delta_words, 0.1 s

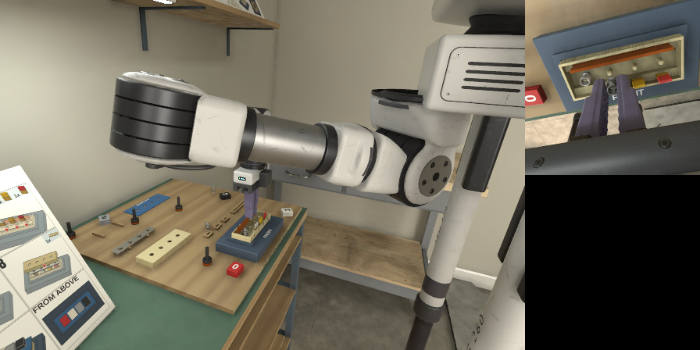R -12 354 674, 0 100 0, 38 0 93, 11. Base. Camera 450, 2 36 93, 100 -5 0

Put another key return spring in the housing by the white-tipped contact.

R left 1 down 11 near 3 tipaway 0 close 2 B500500500
